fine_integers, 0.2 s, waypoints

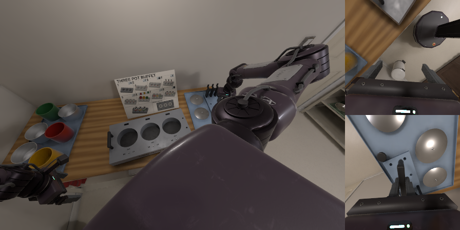R 206 -730 120, 13 -12 -99, 84 54 4, 15. L 436 192 215, 0 -1 -100, -100 -1 0, 110. Base. Head -49 55. Camera 101 -58 762, 37 -43 -82, -76 -65 0
20630,-72977,11969,14289,26075,-602,1493,43552,19242,21462,22274,-22077,58,11000,0,0,0,-8614,9616

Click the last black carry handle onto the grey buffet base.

21763,-69496,12672,18408,23939,-220,0,43547,19240,21464,22273,-22076,63,11000,-17,14,0,-8609,9615
